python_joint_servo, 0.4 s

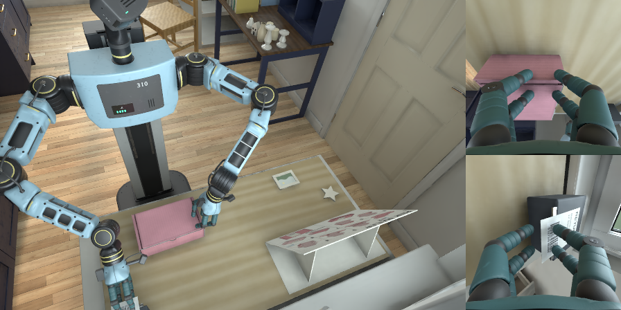R joints 75 38 -103 86 -150 49 -98, 644 -187 87, 71 -3 -71, 71 -3 71, 26, tips 19 -21 131, 19 21 131, -19 21 131, -19 -22 131. L joints 87 44 -110 98 -81 52 48, 471 109 93, 1 -36 -93, 100 -1 1, 30, tips 19 23 131, 19 -23 131, -19 -23 131, -19 22 131. Torso joints 682. Base. Camera 931 -46 1051, -56 31 -77, 40 91 8
right.servo_j([1.315, 0.657, -1.805, 1.501, -2.625, 0.859, -1.714])
right.gripper.move(0.026)
right.move_thumb(0.019, -0.021, 0.131)
right.move_index(0.019, 0.021, 0.131)
right.move_middle(-0.019, 0.021, 0.131)
right.move_ring(-0.019, -0.022, 0.131)
left.servo_j([1.521, 0.762, -1.912, 1.708, -1.409, 0.907, 0.832])
left.gripper.move(0.030)
left.move_thumb(0.019, 0.023, 0.131)
left.move_index(0.019, -0.023, 0.131)
left.move_middle(-0.019, -0.023, 0.131)
left.move_ring(-0.019, 0.022, 0.131)
torso.move(0.682)
base.move(0.000, 0.000, 0.000)

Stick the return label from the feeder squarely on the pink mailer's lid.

right.servo_j([1.326, 0.647, -1.801, 1.479, -2.599, 0.851, -1.737])
right.gripper.move(0.017)
right.move_thumb(0.019, -0.016, 0.131)
right.move_index(0.019, 0.017, 0.131)
right.move_middle(-0.019, 0.016, 0.131)
right.move_ring(-0.019, -0.017, 0.131)
left.servo_j([1.510, 0.741, -1.922, 1.687, -1.414, 0.913, 0.836])
left.move_thumb(0.019, 0.023, 0.130)
left.move_middle(-0.019, -0.024, 0.132)
left.move_ring(-0.019, 0.026, 0.133)
